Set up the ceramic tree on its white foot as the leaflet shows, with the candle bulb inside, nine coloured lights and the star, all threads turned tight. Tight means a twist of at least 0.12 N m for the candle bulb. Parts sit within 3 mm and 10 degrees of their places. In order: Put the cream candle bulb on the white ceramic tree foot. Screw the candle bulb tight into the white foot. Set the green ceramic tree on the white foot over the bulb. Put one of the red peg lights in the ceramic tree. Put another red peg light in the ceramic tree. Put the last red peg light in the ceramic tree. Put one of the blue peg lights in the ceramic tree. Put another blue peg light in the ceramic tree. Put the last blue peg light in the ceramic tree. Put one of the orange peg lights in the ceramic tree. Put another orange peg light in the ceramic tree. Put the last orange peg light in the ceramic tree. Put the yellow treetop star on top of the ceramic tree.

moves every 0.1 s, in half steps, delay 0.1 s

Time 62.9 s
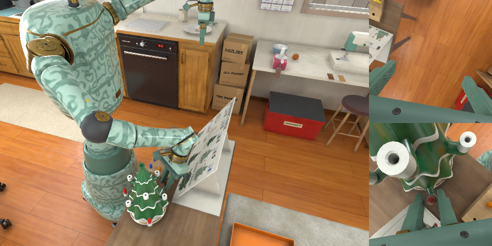C541 R484688381465590474439499579022e441608375 L524601527500600499514501599110e473555579

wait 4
R498498499
hold
hold
R504474510501502498500
R509454525501504498505
R508462544503510499500
R503484566503516499500
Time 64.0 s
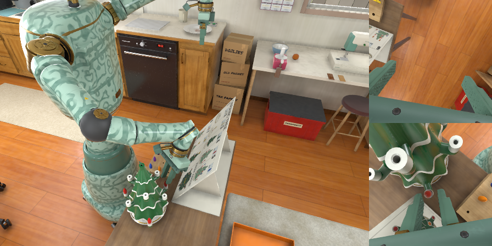C541 R485682385466591475441500581027e442605374 L524601527500600499514500599110e473555578

R499508588503520497500
R497522602503524497500
R499522610504526495500
R502516613503526493500
R502506613503524493500
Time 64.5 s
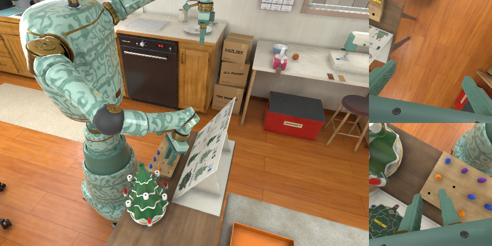C541 R485686411465592485460500592027e448607382 L524601527500600499514500599110e473555578

R502500611505524493500
R502502600505522493500
R500512584502518494500
R500526554502512496500
R498534525502506496500
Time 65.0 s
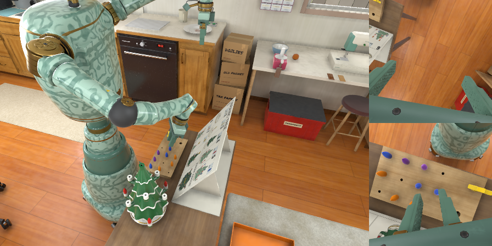C541 R486688438468595493478500598027e455610394 L524601527500600499514500599110e473555578

R496522509
hold
hold
hold
R496518494
R493536491
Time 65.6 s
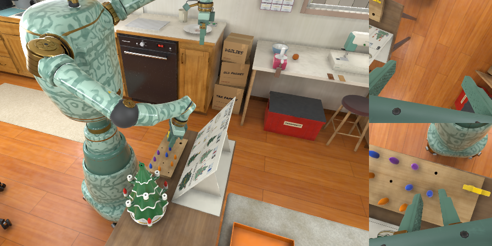C541 R486692440470595494480500598027e455613396 L524601527500600499514501599110e473555578

R494536493
R498528499
R500518500
R500510500500500500482
hold
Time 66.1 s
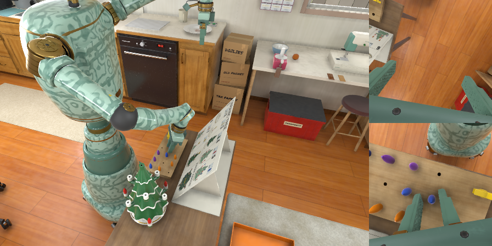C541 R485700439469595494480500598027e453617398 L524601527500600499514501599110e473555579

hold
hold
R498496499
R498484499500500500497
R500468500
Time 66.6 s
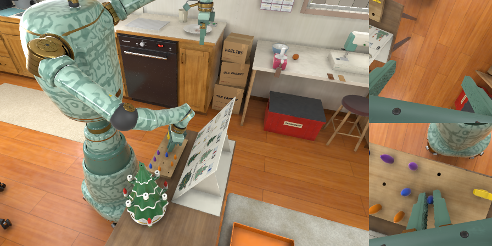C541 R485700439469595494480499598011e453617398 L524601527500600499514501599110e473555579

R500458500
R500452496500502500500
R500450478500506500500
R502450453500510500500
R503458424500518500500
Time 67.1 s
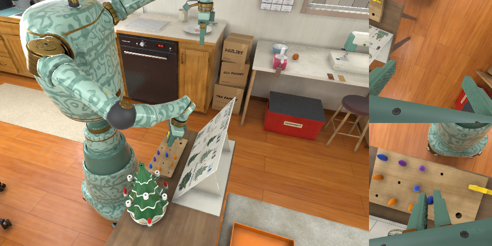C541 R485688435470595495483500599011e453611392 L524601527500600499514501599110e473555579

R504466400499524502500
R504468389499526502500
R505468387500528500500
R505468387500528500500
R504468389500524500500
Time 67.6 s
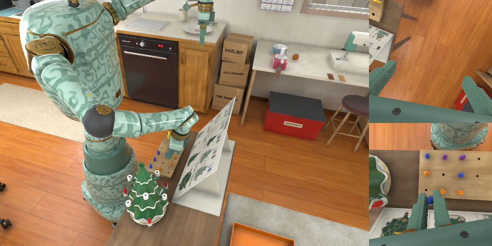C541 R486679407470595503507500600011e444603375 L524601527500600499514501599110e473555579

R507466388500524500500
R509466392499524502500
R513464393497526501500
R514464396498524499500
R506474405500522500500
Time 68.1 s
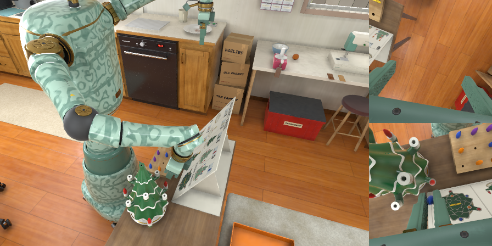C541 R489669377471595510531500595011e436597366 L524601527500600499514501599110e473555579

R497488423499518502500
R485504453497512501500
R475516481498506499500
R480514496
hold
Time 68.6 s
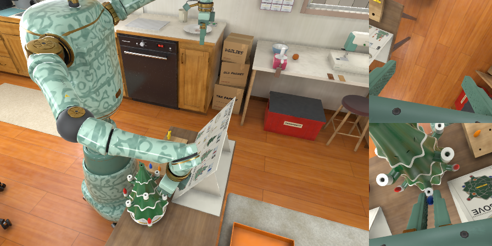C541 R486669362472595513542500591011e433596364 L524601527500600499514501599110e473555579

hold
hold
R500500500
R498500499
R493504501
R488508502
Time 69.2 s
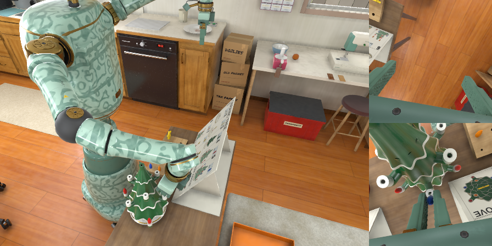C541 R486669362472595513542500591011e432597363 L524601527500600499514501599110e473555579

R491508501
R496506500
R498510499
R500516500
R500516500
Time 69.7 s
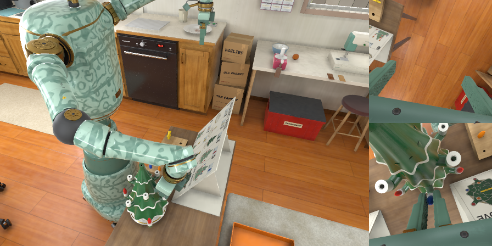C541 R484672363472595513542500591011e431598363 L524601527500600499514501599110e473555578

R500512500
R499506502
R499504502500500500511
hold
hold
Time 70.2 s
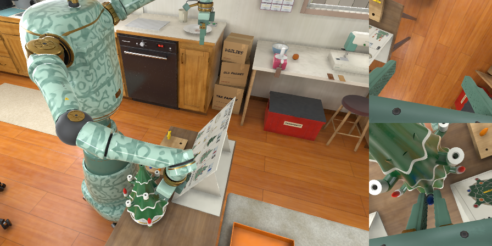C541 R484675363472595513542500591022e432599364 L524601527500600499514501599110e473555579

hold
R498498499
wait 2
R507466505499500497500e497476492
R515438517497498492505
R521440550493492484500
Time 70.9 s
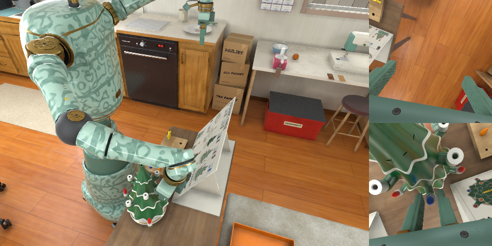C541 R485672363472595513542500591022e432597363 L524601527500600499514500599110e473555579

R521460580490486477500
R509490601488488471500
R492518611489492468500
R468538606489498468500
R448550596489504469500
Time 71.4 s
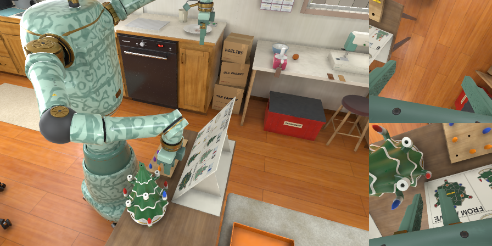C541 R488666385495600501534501594027e426593359 L524601527500600499514501599110e473555578

R437556587489510468500
R429558579488514465500
R429562568486516466500
R438564557485516468500
R462560536490512477500
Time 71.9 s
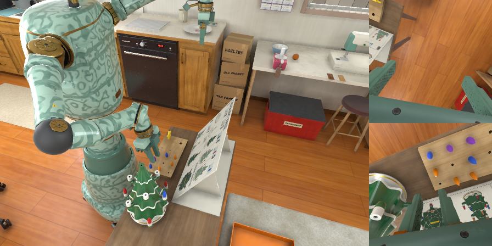C541 R471681408525596487543501590027e420603358 L524601527500600499514501599110e473555578

R482552518496508488500
R493532506498504495500
R497510501499500497500
hold
hold
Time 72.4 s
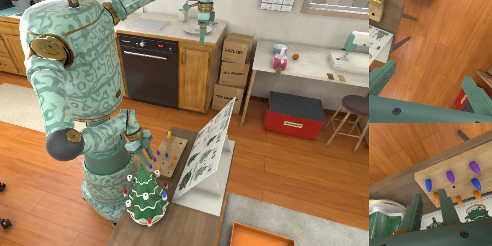C541 R466692413536591480549500587027e421613363 L524601527500600499514501599110e473555578

R507516494
R511532489
R507534494e506508507
R503528499e508506507
R500518500
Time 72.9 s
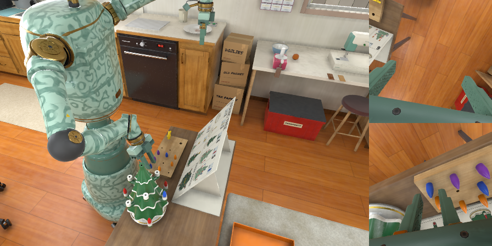C541 R467697412536591480548500588027e422615364 L524601527500600499514501599110e473555579

R497510501500500500482
hold
hold
hold
R500496500
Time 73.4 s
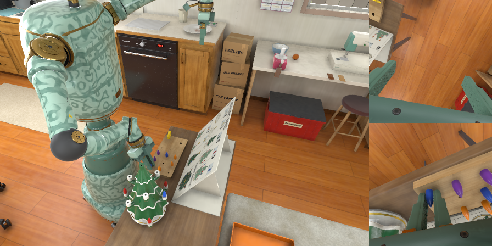C541 R468700412536591480548500587011e422616365 L524601527500600499514501599110e473555579

R500484500500500500497
R498468499
R498458499
R499452497500502500500
R500442485500512500500
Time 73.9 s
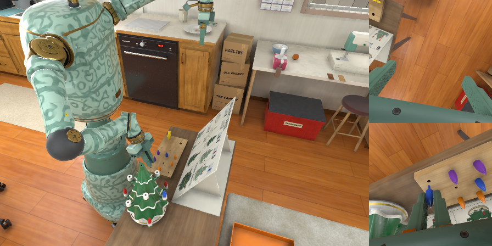C541 R467693412536591480549500587011e421613363 L524601527500600499514501599110e473555579

R496436466500524500500
R494440450499536502500
R493444439501544503500e481458477
R490438433500546500500
R490434435500546500500
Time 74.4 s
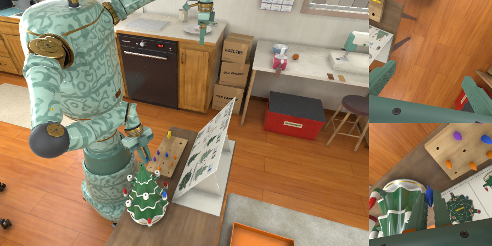C541 R466676400528592471572500570011e417604357 L524601527500600499514501599110e473555579

R490444446499542502500
R492462456497534501500
R498492456497520501500
R504514458498510499500
R504514474
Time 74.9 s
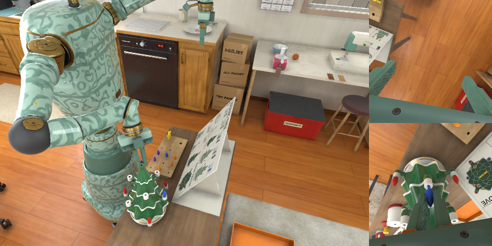C541 R465667386518591463589500546011e410596353 L524601527500600499514501599110e473555579

hold
hold
hold
hold
R502504496
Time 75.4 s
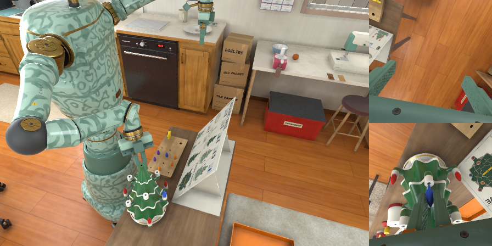C541 R465669384518591463589500545011e409596353 L524601527500600499514501599110e473555579

R504506495
R503506497
R500506500
R498510499
R498514499
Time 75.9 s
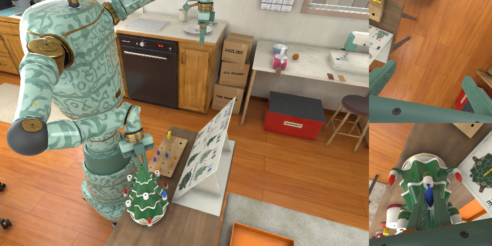C541 R466670383518591463589500545011e409597353 L524601527500600499514501599110e473555578

R500514500
R499512502
R499508502
R500504500502500501511
hold
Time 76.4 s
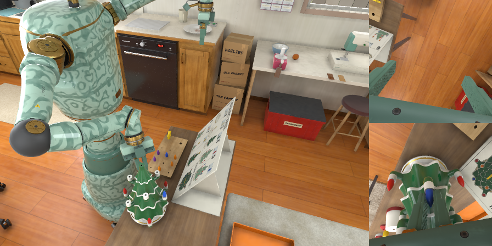C541 R466674383518591463589500545017e410598353 L524601527500600499514501599110e473555578

R498500499
hold
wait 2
R495474511500496500500
R490454524500490500505
R486470533502478501500
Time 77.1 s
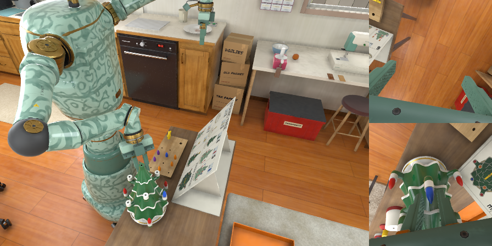C541 R465670385519591464588500547022e409598353 L524601527500600499514500599110e473555579

R484496539504464502500
R488518540504458502500
R495532543501456503500
R506536550501454503500e519516508
R517534554502456501500
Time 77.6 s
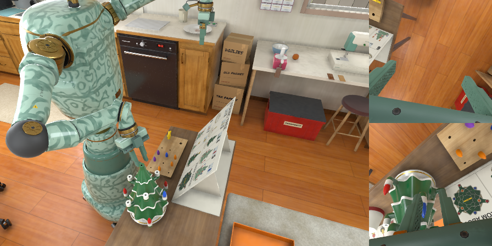C541 R463673396528593475566501575027e408599353 L524601527500600499514500599110e473555578

R530530560502456501500
R537528563502456501500
R541526564502454501500
R541522564502454501500
R537516563502456501500
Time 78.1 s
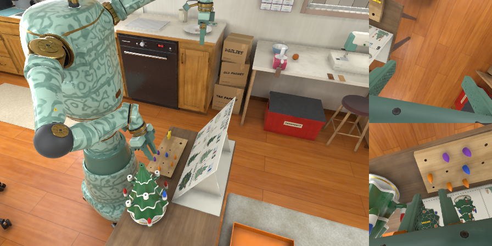C541 R472682413534593489528501596027e419605358 L524601527500600499514500599110e473555578

R533512561502456501500e542506524
R532516558501456503500
R530524553501458503500
R522534537502470501500
R512538518500484500500
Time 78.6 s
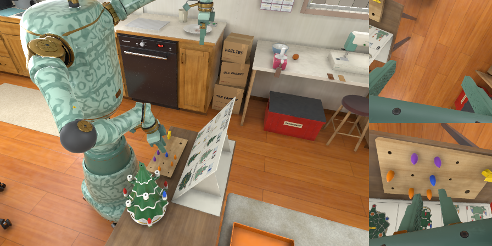C541 R481688428533594504488500599027e430609366 L524601527500600499514500599110e473555578

R503526508
hold
hold
hold
R507516499
R512534496
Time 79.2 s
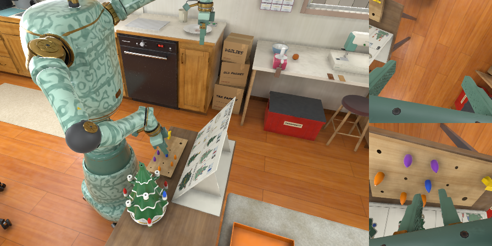C541 R482692430533594506484500599027e432612369 L524601527500600499514501599110e473555578

R507536499
R503528499
R500518500
R500508500500500500482
hold
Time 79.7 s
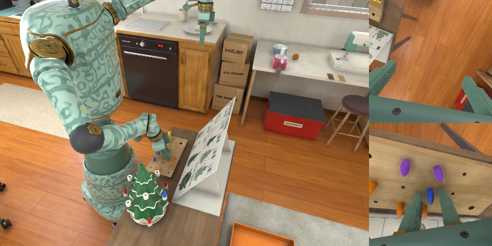C541 R484700429533594506484500599027e433616371 L524601527500600499514501599110e473555578

R498500499
R498500499500500500497
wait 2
R500498500
R500484500
R500468500
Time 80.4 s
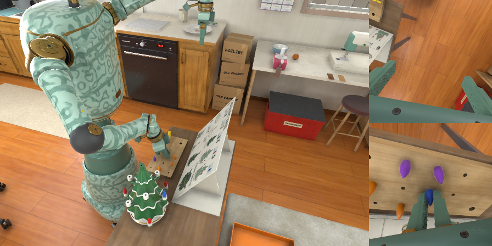C541 R484701429533594506484500599011e433616371 L524601527500600499514501599110e473555579

R498458499
R496454498
R485452483500496500500
R469456466500492500500e466460460
R446464441499486502500
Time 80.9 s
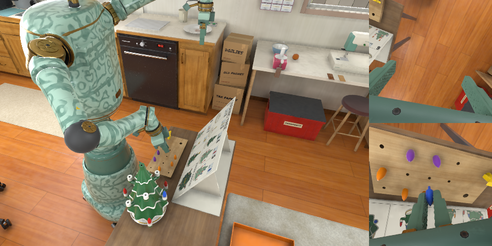C541 R483689428533594506482500598011e431610367 L524601527500600499514501599110e473555578

R430472422498482504500
R422478415498480504500
R421482414498480504500
R421482414498482506500
R421480414498482506500
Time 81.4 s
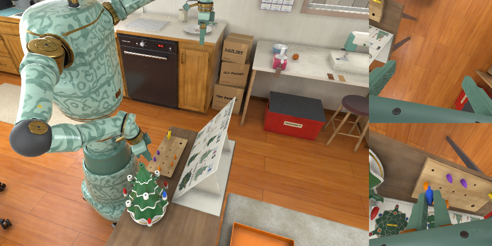C541 R464682408529595510467500594011e407597352 L524601527500600499514501599110e473555579

R423478413498482506500
R430476407498482506500
R452470401497480503500
R476466393498480499500
R503462391502478496500e451482508
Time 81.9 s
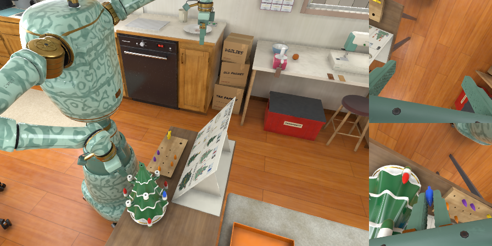C541 R445675383523596513450500587011e377584350 L523601527500600499514501599110e473555579

R522462397502478494500e479498504
R536470411505480493500
R543482431505482493500
R541500463502488494500
R534514490501494498500
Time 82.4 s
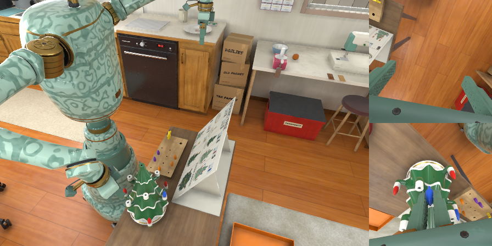C541 R451667357524595522435499576011e374582351 L524601527500600499514501599110e473555579

R519514501
hold
R499500502
hold
hold
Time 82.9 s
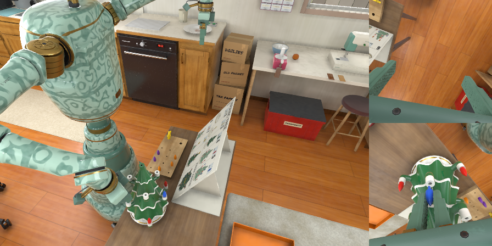C541 R456669356524594523433499574011e379584350 L524601527500600499514501599110e473555578

hold
R499504502
R498510506
R498516504
R499516502
R499516502
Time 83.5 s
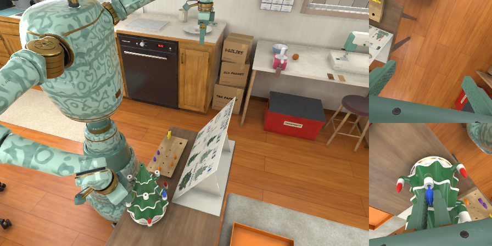C541 R456671357524594523433499574011e380584350 L524601527500600499514501599110e473555578

R500512500
R500508500
R499504502500500500511
hold
hold
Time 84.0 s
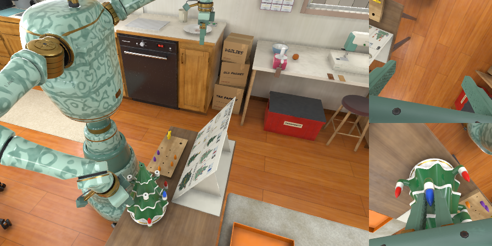C541 R456674357524594523433499574022e381585349 L524601527500600499514501599110e473555578

hold
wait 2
R489468495
R476442495497504501505
R461452506496510505500
R452480524494516510500
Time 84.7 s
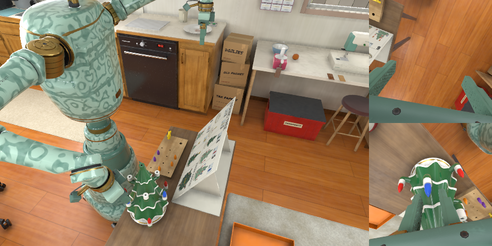C541 R453667356524595521434500576027e376583350 L524601527500600499514501599110e473555578

R455508557492524514500
R466526590492528514500
R483534610493528512500
R502536617495528513500
R528538613498528510500
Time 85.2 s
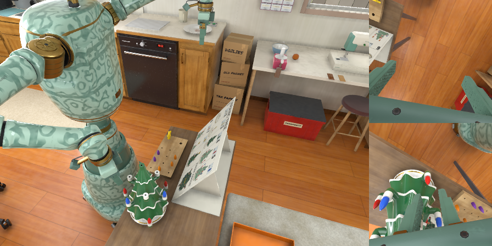C541 R445671378516598508454500589027e374582350 L523601527500600499514500599110e473555578

R554538602499526508500
R576536589500526504500e635552512
R592536576501526503500e636548527
R595540564500522500500e620546538
R583548557500518500500
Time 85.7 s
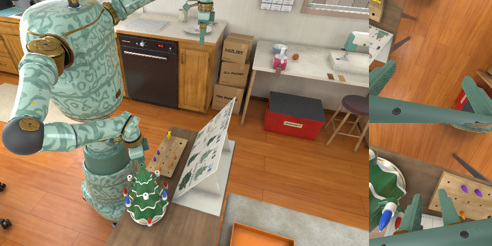C541 R464682402513599503477500597027e407596352 L524601527500600500514500599110e473555578

R560550539503514499500
R533546520503508499500
R513526505501504498500
R502508501
hold
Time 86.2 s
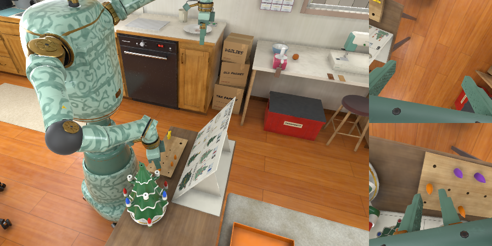C541 R475693410513599503486499599027e424605361 L524601527500600499514500599110e473555579

hold
R505518498
R508534497
R504536500
R500528500
